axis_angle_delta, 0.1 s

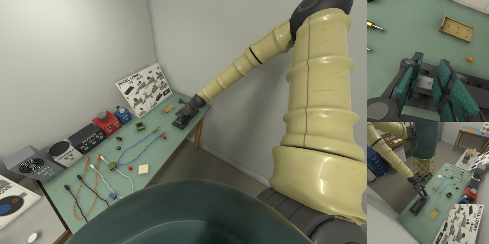R 747 -141 862, 45 40 -80, 66 -75 0, 27. Base. Camera 127 -19 1487, 64 -15 -75, -23 -97 0

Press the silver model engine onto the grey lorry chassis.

position: 0.1 -0.1 -0.5; rotation: -0.02 -1.00 0.08 0.2; gripper: 1.9
base: 0.0 0.0 0.0
